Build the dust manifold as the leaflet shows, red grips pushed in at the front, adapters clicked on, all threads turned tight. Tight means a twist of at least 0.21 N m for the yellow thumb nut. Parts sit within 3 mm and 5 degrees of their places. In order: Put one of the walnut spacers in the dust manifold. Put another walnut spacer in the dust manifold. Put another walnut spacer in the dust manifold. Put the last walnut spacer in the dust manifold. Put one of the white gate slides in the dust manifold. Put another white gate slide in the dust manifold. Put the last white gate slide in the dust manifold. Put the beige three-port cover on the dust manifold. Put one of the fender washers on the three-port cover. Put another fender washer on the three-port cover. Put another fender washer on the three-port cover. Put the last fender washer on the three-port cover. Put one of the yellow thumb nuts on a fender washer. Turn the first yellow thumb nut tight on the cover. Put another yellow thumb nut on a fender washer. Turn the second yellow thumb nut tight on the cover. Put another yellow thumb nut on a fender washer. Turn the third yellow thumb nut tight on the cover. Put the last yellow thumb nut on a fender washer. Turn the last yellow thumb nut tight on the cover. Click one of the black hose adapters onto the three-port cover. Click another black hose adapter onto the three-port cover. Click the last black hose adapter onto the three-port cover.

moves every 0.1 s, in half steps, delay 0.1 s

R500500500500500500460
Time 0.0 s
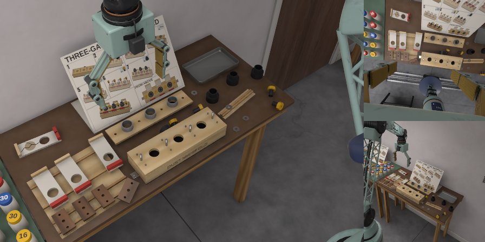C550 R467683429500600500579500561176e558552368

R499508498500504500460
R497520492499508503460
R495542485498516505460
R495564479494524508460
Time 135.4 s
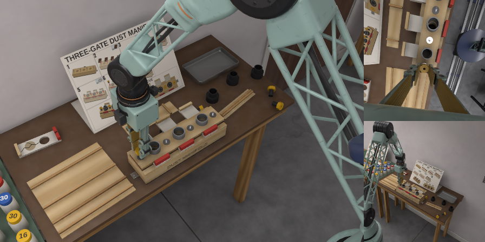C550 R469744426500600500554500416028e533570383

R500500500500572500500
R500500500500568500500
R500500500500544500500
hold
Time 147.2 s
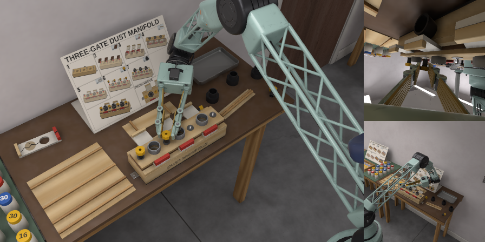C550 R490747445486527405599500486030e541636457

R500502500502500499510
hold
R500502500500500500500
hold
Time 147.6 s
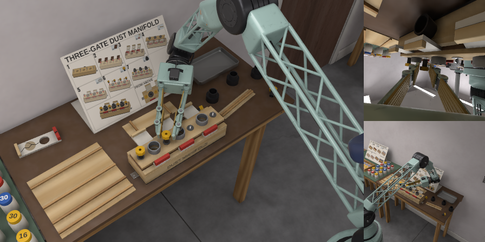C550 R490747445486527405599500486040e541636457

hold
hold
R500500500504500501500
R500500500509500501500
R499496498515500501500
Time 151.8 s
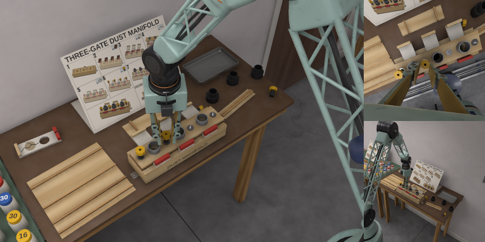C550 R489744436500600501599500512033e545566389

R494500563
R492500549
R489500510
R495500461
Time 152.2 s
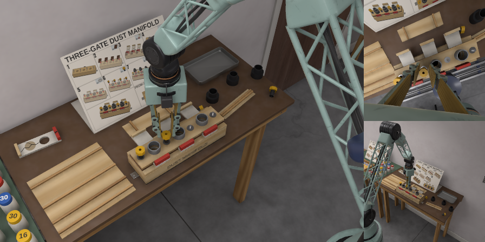C550 R489744445500600499599500512032e544569395

R506502437
R510500450
R512500492
R505500539
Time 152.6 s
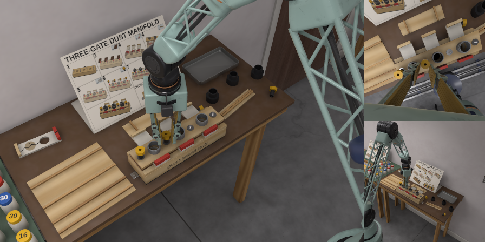C550 R490744436500600501599500512032e545566389

R495500565
R492500551
R489500510
R493500462
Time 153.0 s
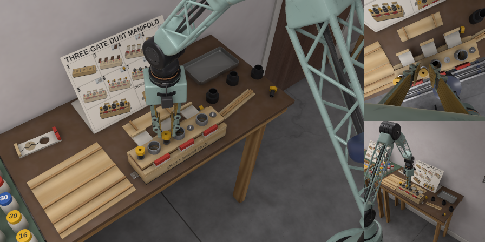C550 R489744445500600499599500512032e544569395

R503502435
R510500450
R511500490
R507500538
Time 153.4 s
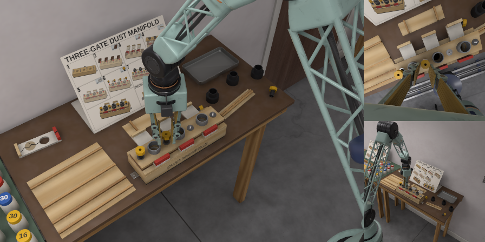C550 R490745436500600501599500512032e545566389

R495500565
R492500551
R489500510
R495498461
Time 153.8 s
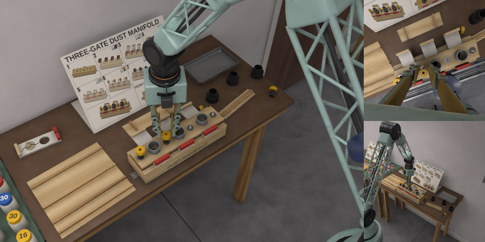C550 R489745445500600499599500512032e544569395

R504500437
R510500450
R511500490
R505500539
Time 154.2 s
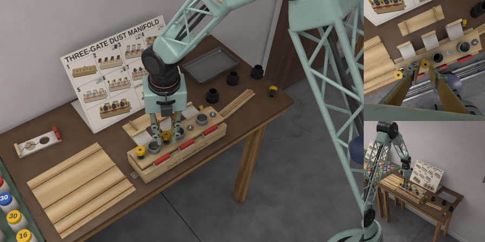C550 R490745436500600501599500512032e545566389

R495500565
R492500549
R489500510
R496500463
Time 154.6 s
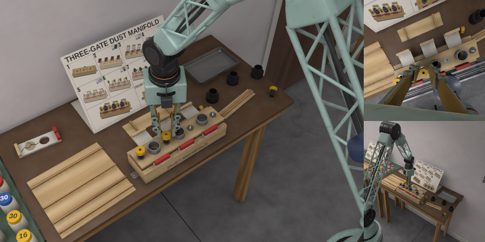C550 R489745445500600499599500512033e545569394

R504502437
R510500450
R511500490
R507500538
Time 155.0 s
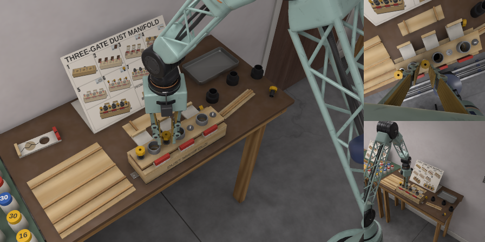C550 R489745436500600501599500512032e545566389

R497500565
R492500549
R489500510
R496500463
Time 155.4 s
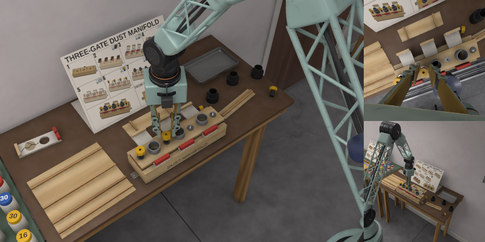C550 R489745445500600499599501512032e544569395

R504500437
R510500450
R512500492
R506500540
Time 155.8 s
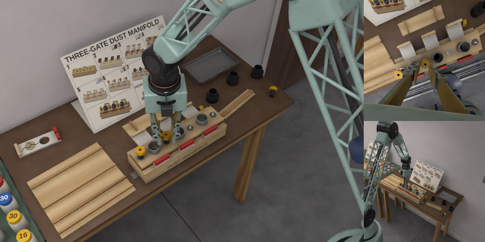C550 R490745436500600501599500512032e545566389

R495500565
R492500549
R489500510
R495500461
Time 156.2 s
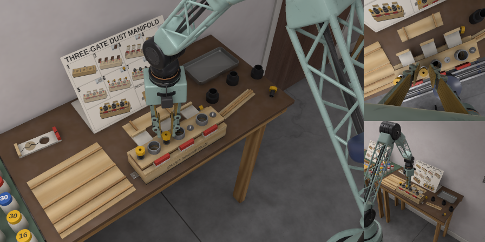C550 R489745445500600499599500512033e545569395

R505500435
R510500450
R512500492
R506500540
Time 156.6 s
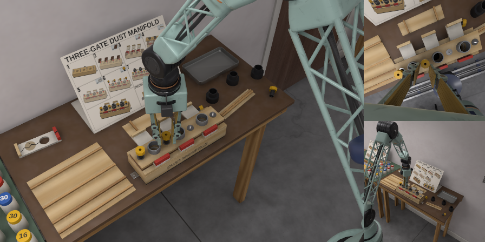C550 R490745436500600501599500512032e545566389

R495500565
R492500549
R489500510
R495498461
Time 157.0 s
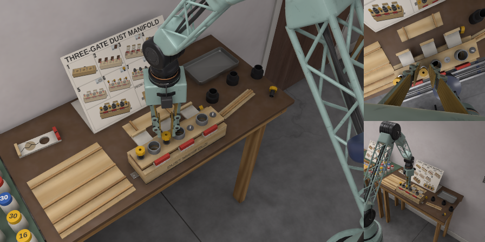C550 R489745445500600499599500512032e544569395

R502500440
R503500467
R503500514
R500500525
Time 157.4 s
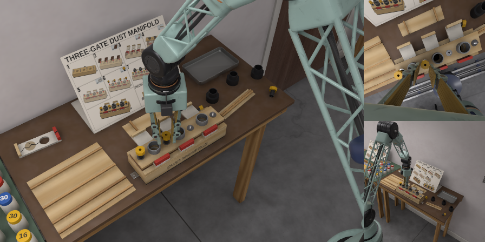C550 R489745438500600501599500512033e544567391

hold
hold
hold
R501500502500520500500
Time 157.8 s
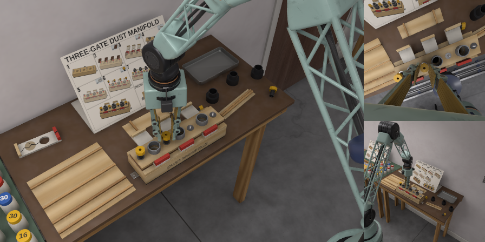C550 R489745441500600500599500512033e545568392

R501500502500538500500
R500500500500546500500
R500500500500542500500
R500500500500526500500
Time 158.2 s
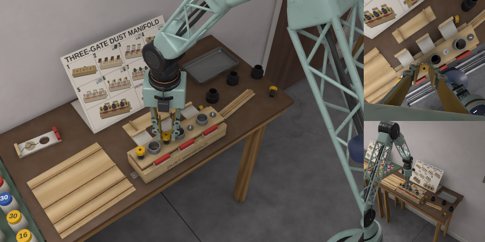C550 R489745441500600500599500485032e545568392

R500500500500510500500
hold
R500500500500500500489
hold
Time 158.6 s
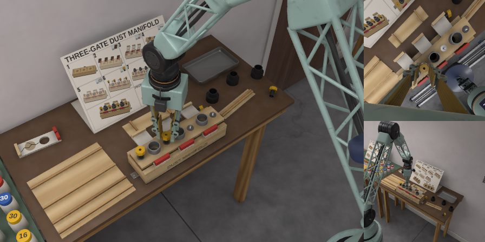C550 R489745441500600500597500477032e545568392

hold
hold
R500500500500504500500
R500500500500526500500
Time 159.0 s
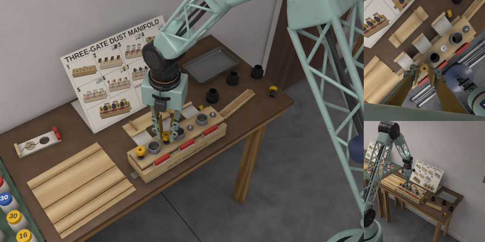C550 R489745441500600500597500477029e545568392

R500500500500552500490
R500500500500566500500
R500500500500564500500
R500500500500540500500
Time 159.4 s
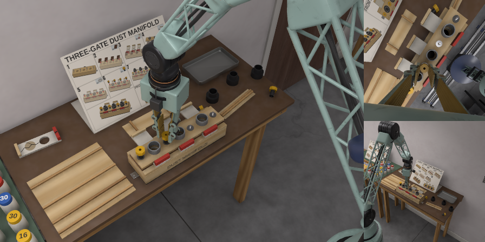C550 R489745441500600500582500443029e545568392

hold
hold
hold
R502500499500520500500
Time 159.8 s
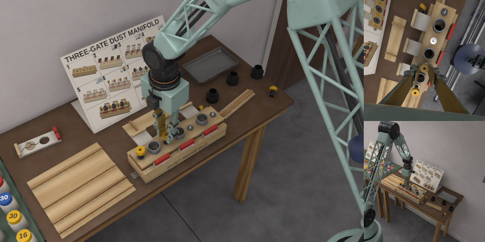C550 R489745441500600500575500434028e545568392

R502500499500540500500
R502500499500548500500
R502500499500546500500
R502500499500532500500
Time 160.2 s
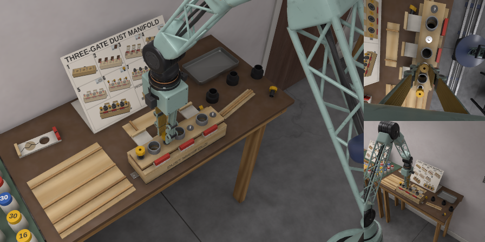C550 R489745441500600500559500419029e545568392

hold
hold
hold
R500500500499504498512
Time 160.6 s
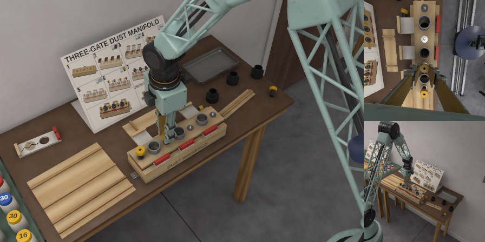C550 R489745441500600500549500413028e545568392

hold
R502500499500502500500
hold
R500500500
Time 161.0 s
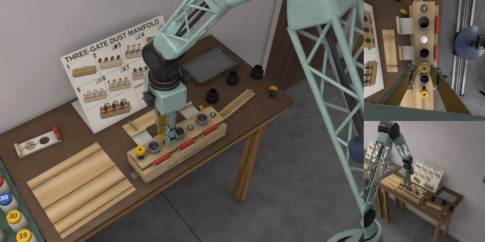C550 R489745441500600500548500412041e545568392

hold
R500494500
R500484500
R506472506
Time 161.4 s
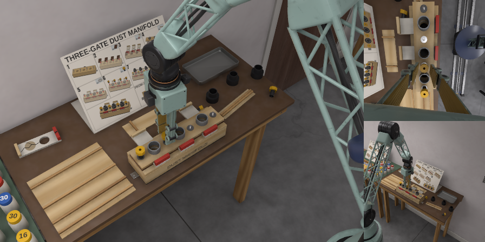C550 R489743441500600500548500412041e545567391

R520464514496496501500
R540472530492492503500
R563490548489486504500
R579506562485484505500
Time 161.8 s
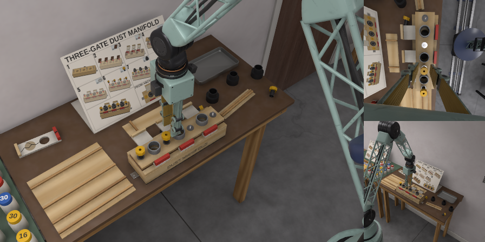C550 R497738447498600496553498415041e553564394

R587514567483482506500
R589518568483482506500
R588520569485482505500
R589518568487482506500
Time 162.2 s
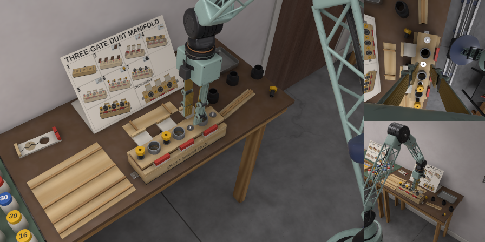C550 R516741461494598483564491424041e564569411

R589518568487482506500
R589518568487484506500
R588518569487484506500
R587518567487482506500
